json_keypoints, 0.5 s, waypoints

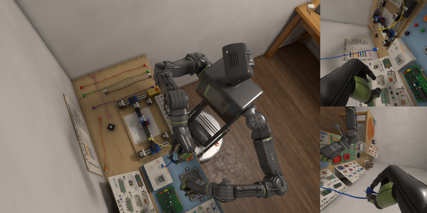R 531 122 603, 75 20 -64, -25 97 0, 6, tips 16 31 124, 16 59 126, 7 45 64, -10 43 57, -21 41 52. L 533 248 245, 67 0 -74, 0 100 0, 12, tips 15 -28 124, 15 -66 126, 7 -43 74, -10 -40 66, -21 -39 60. Base. Camera 675 174 1424, -26 -28 -92, -78 63 3
{"right": {"points": [441.0, 98.2, 679.6, 533.8, 109.4, 603.2, 527.3, 134.2, 603.3], "thumb": [15.9, 31.0, 124.3], "index": [15.7, 58.6, 125.6], "middle": [6.8, 44.8, 64.5], "ring": [-10.3, 42.8, 57.3], "little": [-21.4, 41.4, 52.0]}, "left": {"points": [452.4, 248.2, 334.5, 532.8, 264.0, 245.3, 532.8, 232.2, 245.3], "thumb": [15.0, -27.7, 124.3], "index": [14.8, -65.8, 125.8], "middle": [6.6, -43.1, 74.1], "ring": [-9.8, -40.3, 66.2], "little": [-21.0, -39.4, 59.6]}, "base": [0.0, 0.0, 0.000]}

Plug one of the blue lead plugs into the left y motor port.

{"right": {"points": [441.0, 98.2, 679.7, 533.1, 112.0, 603.3, 528.0, 131.4, 603.3], "thumb": [16.6, 38.7, 122.4], "index": [16.7, 50.4, 122.8], "middle": [6.8, 44.8, 64.0], "ring": [-10.5, 42.9, 57.3], "little": [-21.0, 41.4, 52.1]}, "left": {"points": [452.5, 248.3, 334.5, 532.8, 264.0, 245.3, 532.8, 232.4, 245.3], "index": [15.1, -66.1, 125.9], "middle": [6.5, -43.9, 73.5], "little": [-21.5, -39.3, 59.0]}}
